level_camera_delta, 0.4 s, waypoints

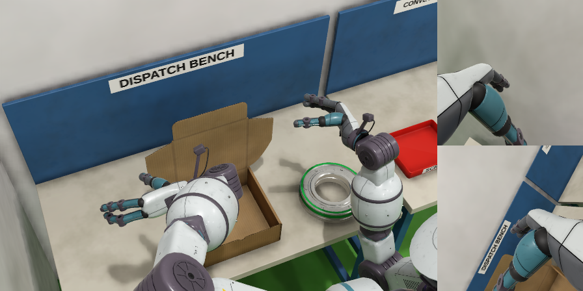R 229 1215 1171, -95 9 30, 31 26 91, 119, tips 21 -14 152, 30 130 154, 6 130 155. L -251 1190 866, -80 40 45, 54 14 83, 119, tips 21 14 152, 30 -130 154, 6 -130 154. Base. Camera 2610, -1 76 65, 100 2 0

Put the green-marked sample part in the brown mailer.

R500500500t500500500i500500500m500500500 L506606503525502454500t500500500i500500500m500500500 B500500500
